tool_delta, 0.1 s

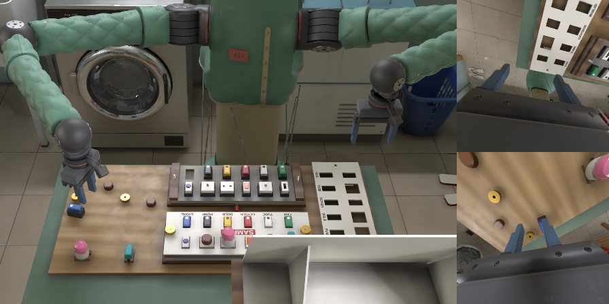R -360 1143 1056, 1 100 1, -40 1 -92, 38. L 413 1050 1187, 0 100 0, -100 0 -2, 90. Base. Camera 1232, 1 68 73, 100 -2 0

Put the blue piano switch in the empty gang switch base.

R473520516499500484500 L500500500 B500500500
